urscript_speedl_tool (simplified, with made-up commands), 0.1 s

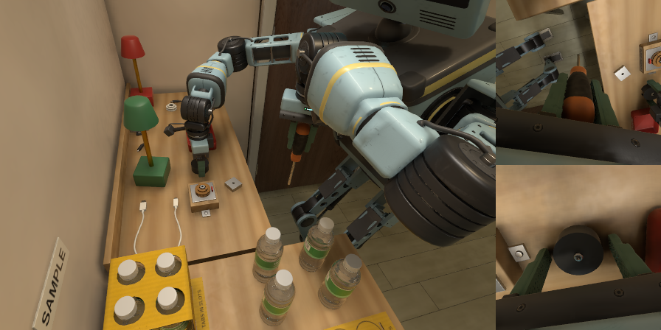R -117 613 666, 0 100 0, -26 0 97, 76. L 145 379 498, 0 100 0, -97 0 23, 29. Base. Camera 631, 5 67 74, 100 -7 0

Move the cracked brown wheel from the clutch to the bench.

right: speedl(in_tool([-0.007, -0.029, -0.113, 0.00, 0.00, 0.00]), a=5)
right: rq_move(78)
left: speedl(in_tool([0.000, 0.000, 0.000, 0.00, 0.00, 0.00]), a=5)
left: rq_move(255)
set_base([0.000, 0.000, 0.00])
